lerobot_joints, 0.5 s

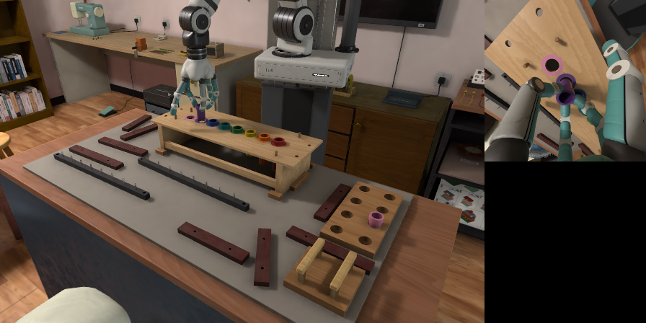R joints 28 14 126 0 40 -105, 425 -196 174, 0 0 -100, 23 97 0, 25, tips 0 -20 146, 90 -29 145, 13 17 146, -12 17 146, -90 -29 145. Torso joints 711. Base. Camera 1354 310 571, -81 -32 -50, -36 93 0
{"j1.pos": 28.3, "j2.pos": 14.2, "j3.pos": 125.9, "j4.pos": 0.0, "j5.pos": 39.8, "j6.pos": -104.9, "grip.pos": 16, "thumb_x.pos": 0.0, "thumb_y.pos": -19.6, "thumb_z.pos": 145.6, "index_x.pos": 89.9, "index_y.pos": -29.1, "index_z.pos": 144.6, "middle_x.pos": 12.6, "middle_y.pos": 17.3, "middle_z.pos": 146.0, "ring_x.pos": -12.0, "ring_y.pos": 17.4, "ring_z.pos": 145.7, "little_x.pos": -89.8, "little_y.pos": -29.4, "little_z.pos": 144.8, "t1.pos": 710.8, "forward.pos": 0.0, "left.pos": 0.0, "turn_left.pos": 0.0}

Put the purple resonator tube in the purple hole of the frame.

{"j1.pos": 28.4, "j2.pos": 15.6, "j3.pos": 126.1, "j4.pos": 0.0, "j5.pos": 38.2, "j6.pos": -105.0, "grip.pos": 7, "thumb_x.pos": 0.0, "thumb_y.pos": 7.2, "thumb_z.pos": 127.8, "index_x.pos": 89.9, "index_y.pos": -29.2, "index_z.pos": 144.6, "middle_x.pos": -1.1, "middle_y.pos": -4.3, "middle_z.pos": 130.9, "ring_x.pos": 1.9, "ring_y.pos": -2.9, "ring_z.pos": 131.7, "little_x.pos": -90.5, "little_y.pos": -29.3, "little_z.pos": 144.9, "t1.pos": 710.8, "forward.pos": 0.0, "left.pos": 0.0, "turn_left.pos": 0.0}
